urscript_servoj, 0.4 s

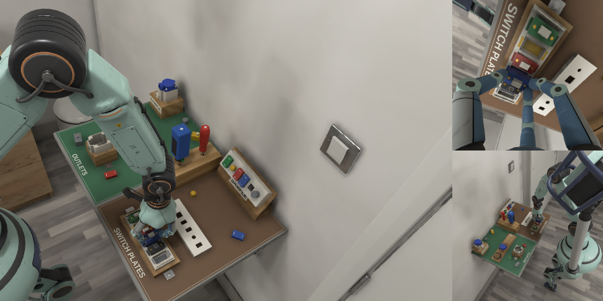R joints 16 27 125 5 22 -26, 362 -108 860, -1 0 -100, 100 10 -1, 28, tips 0 -46 147, 8 6 147, -8 6 147. Torso joints 285. Base. Camera 164 -578 1776, 42 53 -74, 86 -49 14
servoj([0.2730, 0.4717, 2.1775, 0.0881, 0.3762, -0.4505])
rq_move(205)
set_thumb([0.000, -0.046, 0.147])
set_index([0.008, 0.006, 0.147])
set_middle([-0.008, 0.006, 0.147])
set_torso([0.285])
set_base([0.000, 0.000, 0.0000])

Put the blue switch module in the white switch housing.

servoj([0.2635, 0.4826, 2.1706, 0.0487, 0.3825, -0.4349])
rq_move(232)
set_thumb([0.000, -0.035, 0.146])
set_index([0.003, -0.001, 0.143])
set_middle([-0.004, -0.001, 0.143])
